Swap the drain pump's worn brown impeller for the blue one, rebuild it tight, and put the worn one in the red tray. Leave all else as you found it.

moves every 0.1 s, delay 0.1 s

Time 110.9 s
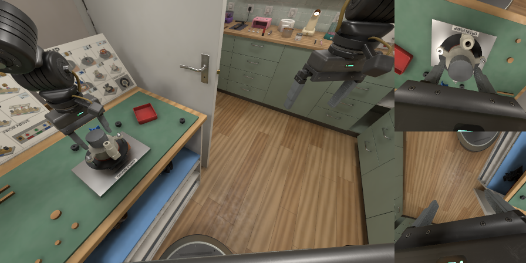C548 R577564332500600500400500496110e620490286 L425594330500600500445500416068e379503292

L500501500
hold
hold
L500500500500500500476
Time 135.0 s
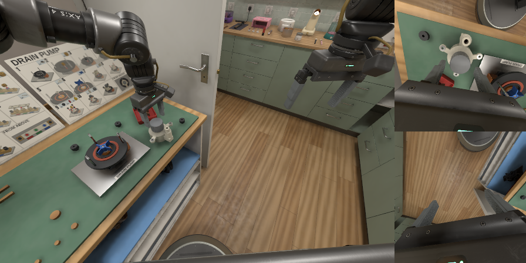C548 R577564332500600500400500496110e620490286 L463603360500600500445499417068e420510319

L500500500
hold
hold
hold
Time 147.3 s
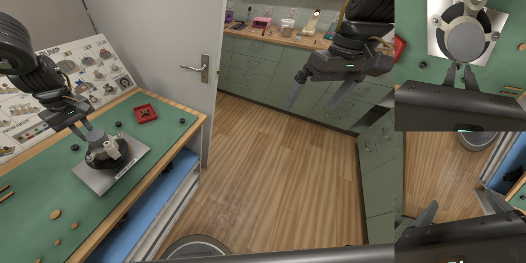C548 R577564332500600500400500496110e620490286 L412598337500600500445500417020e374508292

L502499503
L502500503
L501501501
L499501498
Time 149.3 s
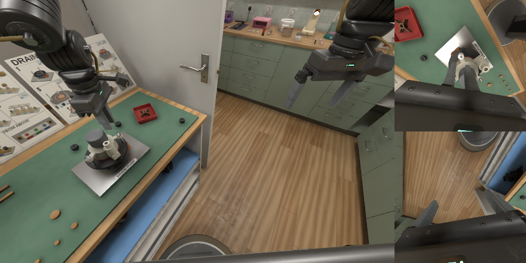C548 R577564332500600500400500496110e620490286 L435589339499600500511500401020e389501299

L502525499
L500513499
hold
L500501498
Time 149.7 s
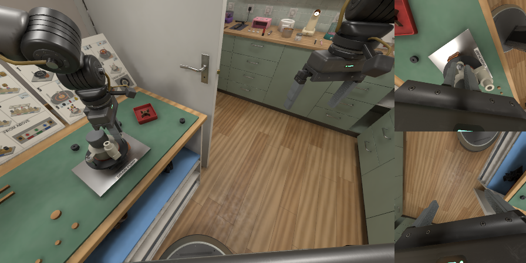C548 R577564332500600500400500496110e620490286 L436598338500600500520500402020e389507305

L500500497
L500500501
L499500506
L499500504
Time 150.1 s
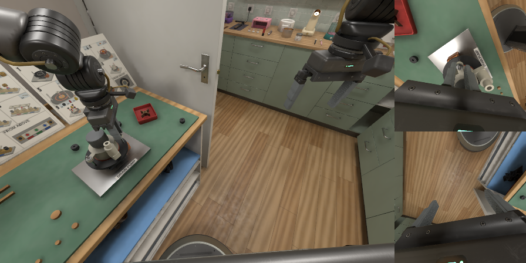C548 R577564332500600500400500496110e620490286 L436598339500600500520500402020e389507305

L500500499
hold
L500500498
hold
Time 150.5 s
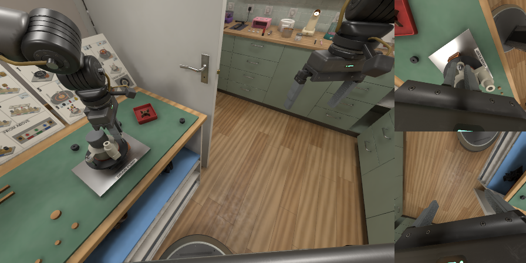C548 R577564332500600500400500496110e620490286 L436599339500600500520500402020e389508305

hold
hold
L500487500500497500500
L499472499500493500500
L496458493500487500500
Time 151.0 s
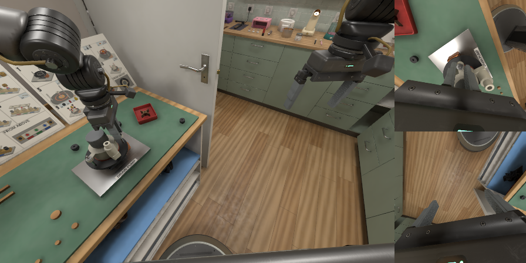C548 R577564332500600500400500496110e620490286 L436597338500600500521500402020e389507304

L491454485500481500500
L484462473500478500500e484479466
L476477463500477500500e478482459
L473502458499477500500e472495464
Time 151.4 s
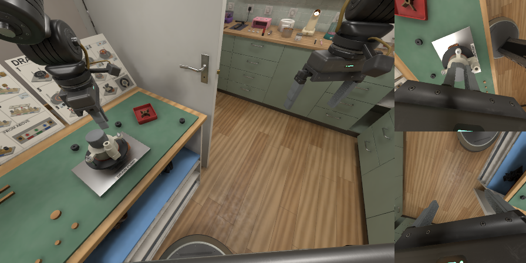C548 R577564332500600500400500496110e620490286 L432580333500600501544500410020e385498294

L475523461499477500500
L481539471499478500500
L488544483499480500500
L495537492500487500500
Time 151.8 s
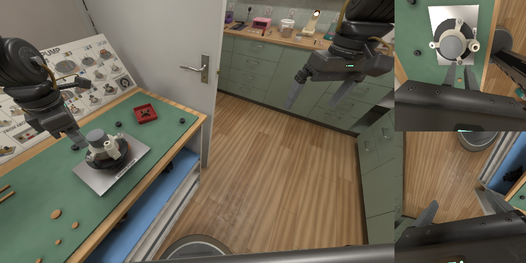C548 R577564332500600500400500496110e620490287 L423586318500600500570500429020e373501284

L499525497500494500500
L500513498
L501506499
L502501499
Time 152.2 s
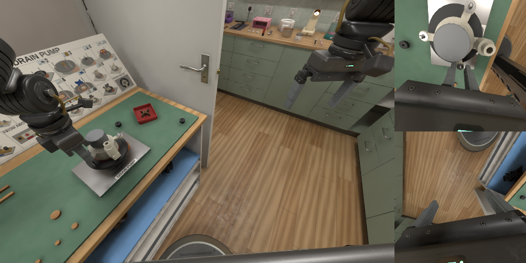C548 R577564332500600500400500496110e620490286 L421598316500600500579500438020e370508287

L502500499
L499500501
L496500503
hold
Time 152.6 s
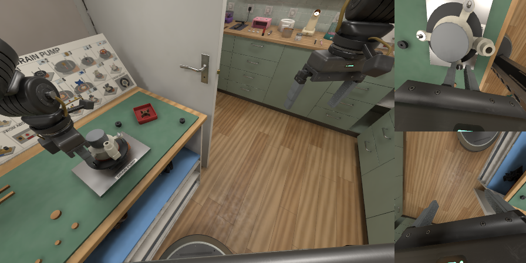C548 R577564332500600500400500496110e620490286 L422599316500600500578500438020e370508288

L500500499
L502500498
hold
hold
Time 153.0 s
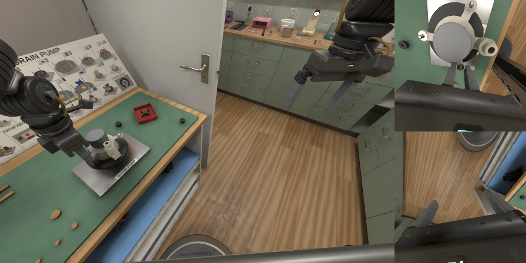C548 R577564332500600500400500496110e620490286 L421599316500600500578500438020e370508287

hold
L500485501500494500500
L500470503500487500500
L499459512500475500500
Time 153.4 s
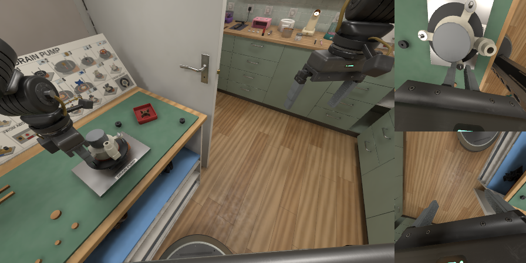C548 R577564332500600500400500496110e620490286 L421597316500600500580500440020e370508287

L497461524500465500518
L495475541500458500500
L493495554500456501500e521498524
L492513558499455501500e522508533
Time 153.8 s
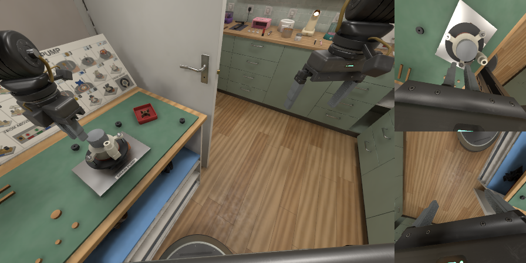C548 R577564332500600500400500496110e620490287 L420582326501600501598499481020e374502286

L492524558500453500500e521516537
L492531554500454500500
L492535552501454501500
L493539551501454501500
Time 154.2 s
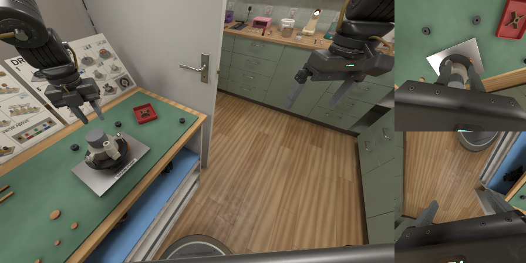C548 R577564332500600500400500496110e620490286 L417589348501600499590500545038e382507299

L494542549501454501500
L494544544501455500500
L495543537501459500500
L496536525501470501500
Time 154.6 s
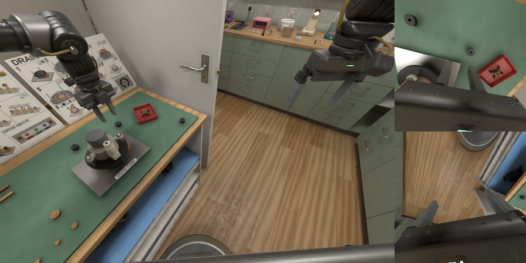C548 R577564332500600500400500496110e620490286 L415605368501600499544501590038e391521313

L498526512501482501500
L500514504
L500506501501498500500
hold
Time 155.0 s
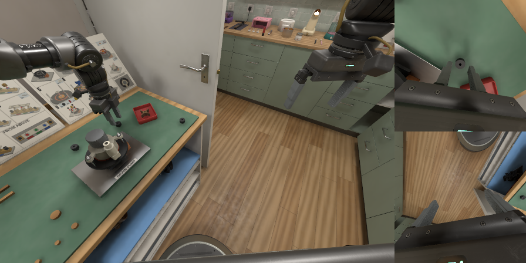C548 R577564332500600500400500496110e620490286 L414617375500600500515500599038e395530319

L500501500500500500500
hold
hold
hold
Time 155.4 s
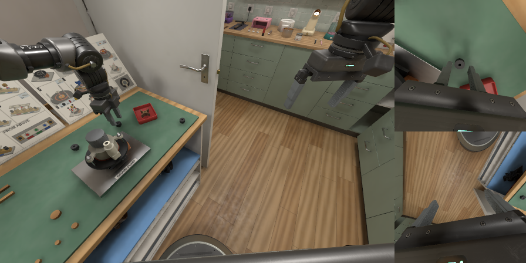C548 R577564332500600500400500496110e620490286 L414617375500600500515500599038e395531319

L500506499
L499511499
L499512499e500503501
L499508500
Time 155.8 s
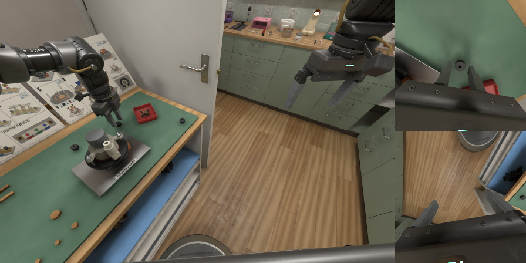C548 R577564332500600500400500496110e620490286 L414620375500600500515500599038e395532319

L501504500
hold
hold
hold
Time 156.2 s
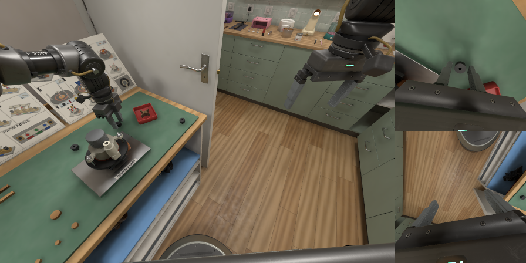C548 R577564332500600500400500496110e620490286 L414622375500600500515500599038e395532320

L499500500500500500481
hold
hold
hold
L501498499500499500500
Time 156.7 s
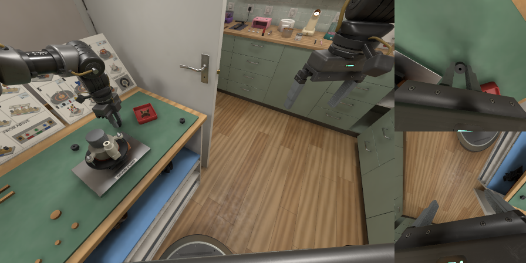C548 R577564332500600500400500496110e620490286 L414622375500600500515500599025e395532320

L502488497500493500500
L505475493500485500494
L511464482500472500500e490480488
L518460470500461500500e489468482
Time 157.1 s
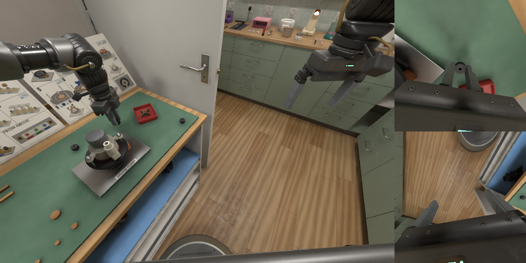C548 R577564332500600500400500496110e620490286 L416615373500600500500500600025e394530318

L523460462500454500500e491462479
L525462458499452500500e493463478
L526464457499453499500e496466479
L526466457499453499500e498468479
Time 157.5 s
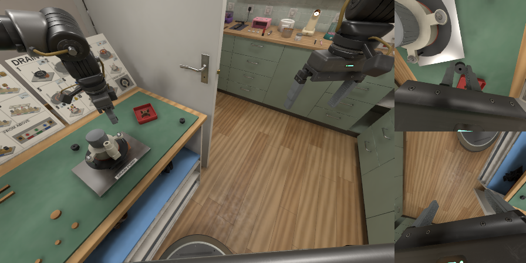C548 R577564332500600500400500496110e620490286 L425599358499600501440499580025e389516310

L525469459499455499500e501469480
L524473461498458499500e502475483
L518485471499470499500e501486490
L511498483499482500500
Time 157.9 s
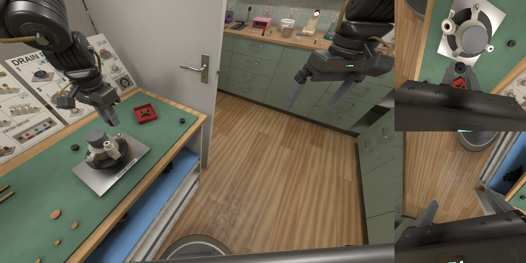C548 R577564332500600500400500496110e620490286 L434587342500600501405500531025e389504302

L504510493499492500500
L501515498
L500512500
L500505499
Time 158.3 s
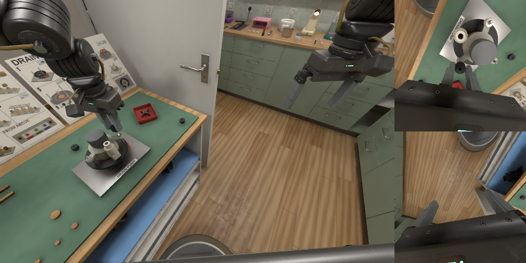C548 R577564332500600500400500496110e620490286 L436591338500600500402500521025e389504302

hold
hold
hold
hold
L500500500500499500500
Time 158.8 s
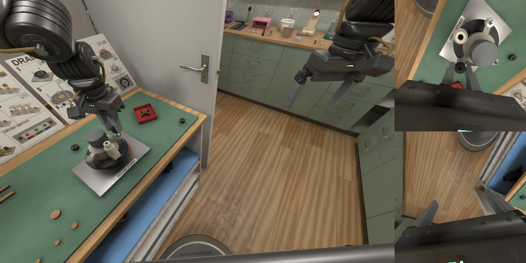C548 R577564332500600500400500496110e620490286 L436592338500600500402500521025e388505303

hold
L500502500
L500504500
L500505500
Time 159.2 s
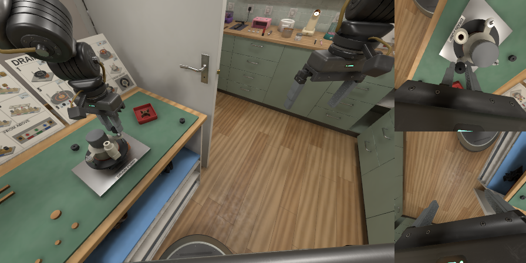C548 R577564332500600500400500496110e620490286 L436592339500600500402500520025e388506303

L500504500
L500504499
L500504499
L500503500
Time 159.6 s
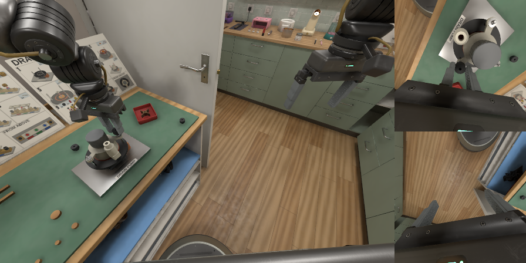C548 R577564332500600500400500496110e620490286 L436594338500600500402500520025e388507304

hold
hold
L500501500500502500500
L500501500500507500500
L500501500500527500500
